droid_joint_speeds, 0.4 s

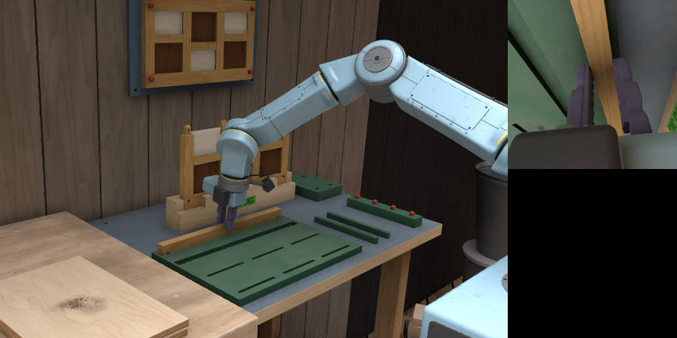R joints 6 65 37 74 -65 57 -61, 699 145 28, 14 0 -99, 99 1 14, 18. Torso joints 587. Base. Camera -202 987 511, 67 -68 -28, -70 -71 5

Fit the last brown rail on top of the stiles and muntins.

[0.09, -0.19, 0.05, -0.02, 0.08, 0.16, -0.22, 1.00, 0.000, 0.000, 0.000, 0.000]
